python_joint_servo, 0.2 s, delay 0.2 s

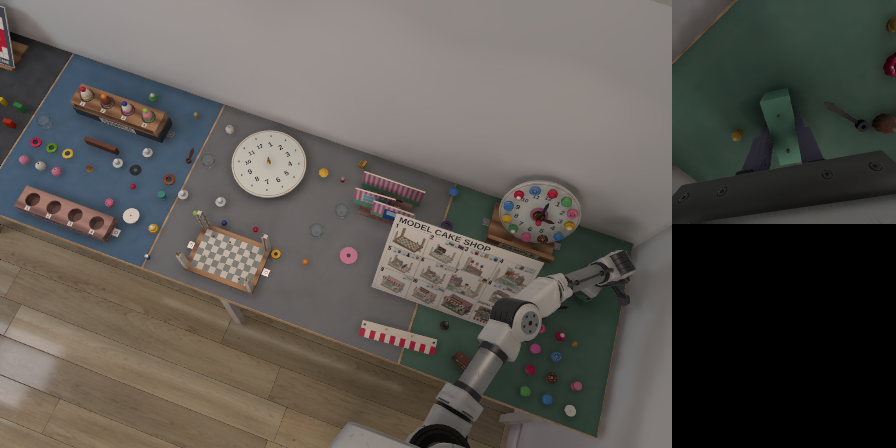R joints 11 96 123 44 -119 -72 -117, 846 -333 33, 1 0 -100, -93 36 -1, 29. Torso joints 652. Base. Camera 186 239 1643, 34 9 -94, 35 -94 3
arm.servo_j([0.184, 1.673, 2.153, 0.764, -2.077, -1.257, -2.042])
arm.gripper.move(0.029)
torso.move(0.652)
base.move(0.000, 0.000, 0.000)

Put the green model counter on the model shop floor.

arm.servo_j([0.167, 1.719, 2.126, 0.794, -2.076, -1.295, -2.053])
arm.gripper.move(0.021)
